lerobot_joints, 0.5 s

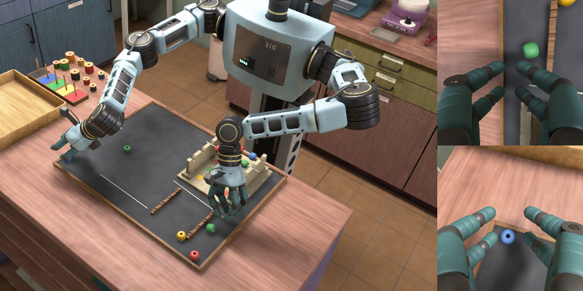R joints 81 16 -88 49 -140 97 15, 657 -293 64, 21 -68 -71, -95 -30 0, 32, tips 19 -24 131, 19 24 131, -19 24 131, -19 -24 131. L joints 111 36 -121 102 -103 76 -26, 542 211 64, 33 29 -90, 0 -95 -31, 12, tips 19 14 131, 19 -14 131, -19 -14 132, -19 14 131. Torso joints 685. Base. Camera 1174 576 949, -62 -41 -67, -61 79 8
{"right_j1.pos": 81.4, "right_j2.pos": 16.1, "right_j3.pos": -87.8, "right_j4.pos": 48.9, "right_j5.pos": -139.7, "right_j6.pos": 96.9, "right_j7.pos": 14.9, "right_grip.pos": 29, "right_thumb_x.pos": 18.6, "right_thumb_y.pos": -24.2, "right_thumb_z.pos": 131.1, "right_index_x.pos": 18.6, "right_index_y.pos": 24.0, "right_index_z.pos": 130.8, "right_middle_x.pos": -18.6, "right_middle_y.pos": 24.4, "right_middle_z.pos": 131.1, "right_ring_x.pos": -18.6, "right_ring_y.pos": -24.2, "right_ring_z.pos": 130.8, "left_j1.pos": 111.0, "left_j2.pos": 36.3, "left_j3.pos": -120.5, "left_j4.pos": 102.5, "left_j5.pos": -102.9, "left_j6.pos": 76.5, "left_j7.pos": -25.9, "left_grip.pos": 11, "left_thumb_x.pos": 18.5, "left_thumb_y.pos": 14.3, "left_thumb_z.pos": 131.3, "left_index_x.pos": 18.6, "left_index_y.pos": -14.3, "left_index_z.pos": 131.4, "left_middle_x.pos": -18.6, "left_middle_y.pos": -14.1, "left_middle_z.pos": 131.5, "left_ring_x.pos": -18.6, "left_ring_y.pos": 14.1, "left_ring_z.pos": 131.5, "t1.pos": 684.8, "forward.pos": 0.0, "left.pos": 0.0, "turn_left.pos": 0.0}

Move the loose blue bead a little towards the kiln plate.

{"right_j1.pos": 82.0, "right_j2.pos": 9.4, "right_j3.pos": -88.0, "right_j4.pos": 35.8, "right_j5.pos": -138.8, "right_j6.pos": 95.9, "right_j7.pos": 14.5, "right_grip.pos": 28, "right_thumb_x.pos": 18.6, "right_thumb_y.pos": -24.0, "right_thumb_z.pos": 131.0, "right_index_x.pos": 18.6, "right_index_y.pos": 24.0, "right_index_z.pos": 130.7, "right_middle_x.pos": -18.6, "right_middle_y.pos": 24.6, "right_middle_z.pos": 130.6, "right_ring_x.pos": -18.6, "right_ring_y.pos": -23.5, "right_ring_z.pos": 130.2, "left_j1.pos": 111.0, "left_j2.pos": 36.3, "left_j3.pos": -120.5, "left_j4.pos": 102.5, "left_j5.pos": -102.9, "left_j6.pos": 76.4, "left_j7.pos": -26.0, "left_grip.pos": 11, "left_thumb_x.pos": 18.5, "left_thumb_y.pos": 14.8, "left_thumb_z.pos": 130.6, "left_index_x.pos": 18.6, "left_index_y.pos": -14.8, "left_index_z.pos": 130.6, "left_middle_x.pos": -18.6, "left_middle_y.pos": -14.8, "left_middle_z.pos": 131.1, "left_ring_x.pos": -18.6, "left_ring_y.pos": 14.7, "left_ring_z.pos": 131.0, "t1.pos": 684.8, "forward.pos": 0.0, "left.pos": 0.0, "turn_left.pos": 0.0}
